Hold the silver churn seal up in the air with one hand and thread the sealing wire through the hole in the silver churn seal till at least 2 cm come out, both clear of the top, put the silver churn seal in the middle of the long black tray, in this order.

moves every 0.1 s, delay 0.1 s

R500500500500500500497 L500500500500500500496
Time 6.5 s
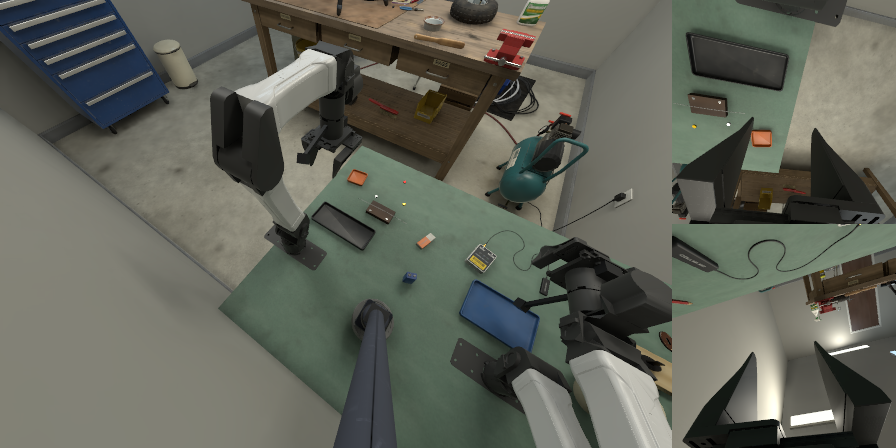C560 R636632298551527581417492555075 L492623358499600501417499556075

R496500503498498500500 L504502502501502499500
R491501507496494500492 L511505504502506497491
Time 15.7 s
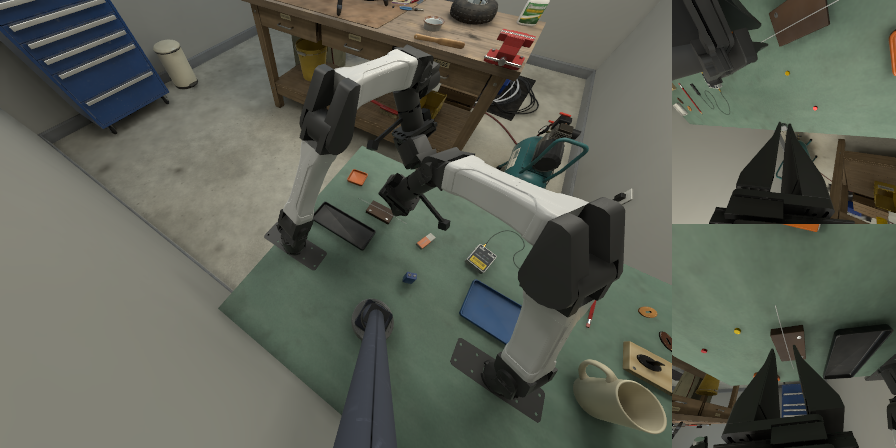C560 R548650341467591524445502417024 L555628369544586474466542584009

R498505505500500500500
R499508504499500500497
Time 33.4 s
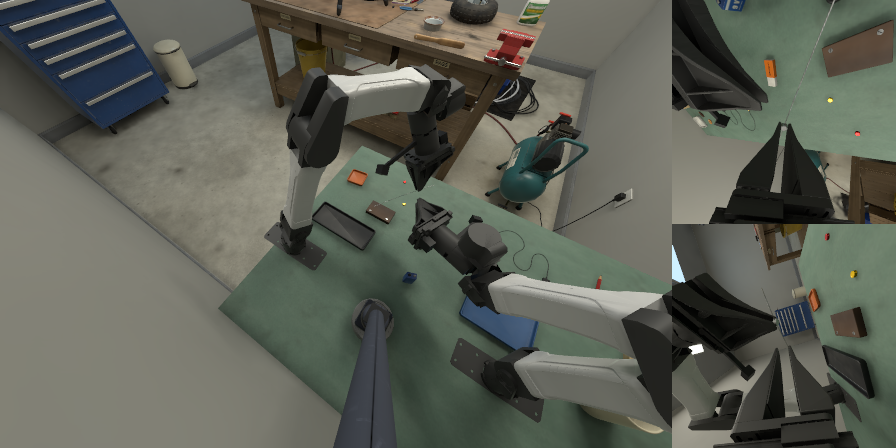C560 R557625332443513581501599485013 L558626343542585469472545585009

R517488453 L478503495507513499500
R517492453 L473503494509515499500
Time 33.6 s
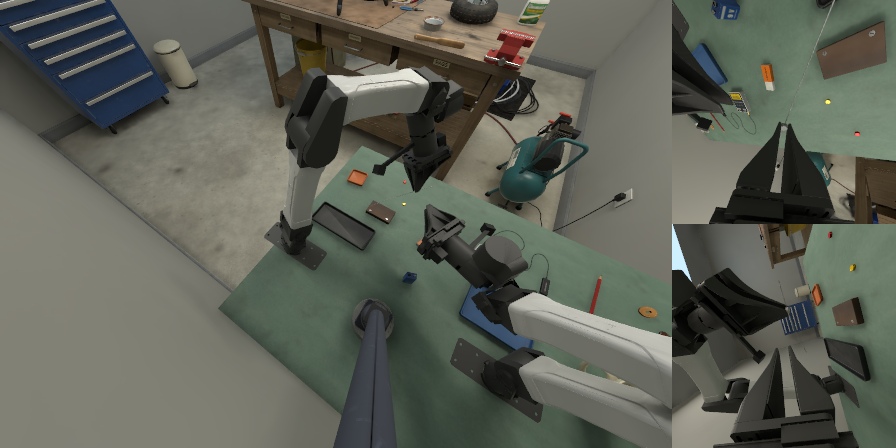C560 R560621323443511581501599487013 L555627343540586469479541589009

R516496458 L470502493510517499500
R514501466497501499500 L470502493510518499500
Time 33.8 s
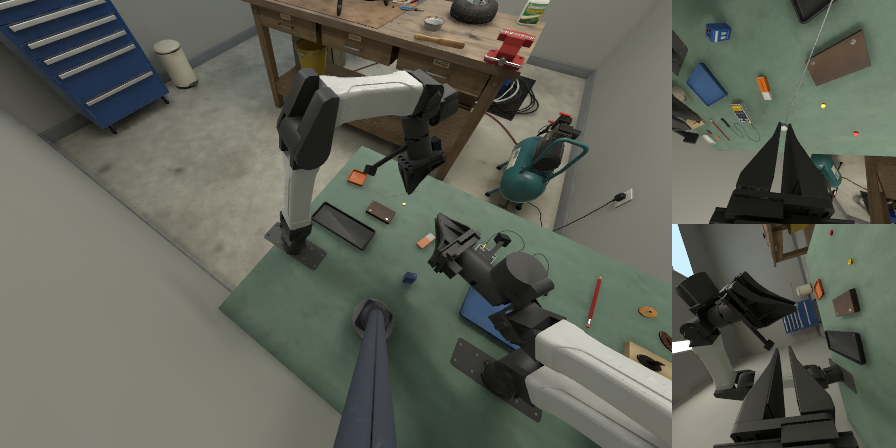C560 R563618314443511581501599487013 L550628342537588470490536593009

R508506480 L469504493510518499500
R504509491 L469505493510518499500
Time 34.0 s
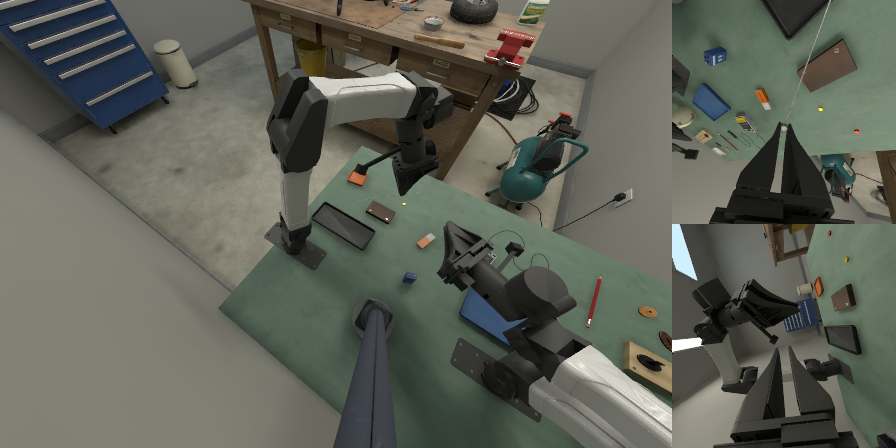C560 R565617310443511581501599487013 L544629341535589472502530595009

L469505493510517500500
L470505493510518500500
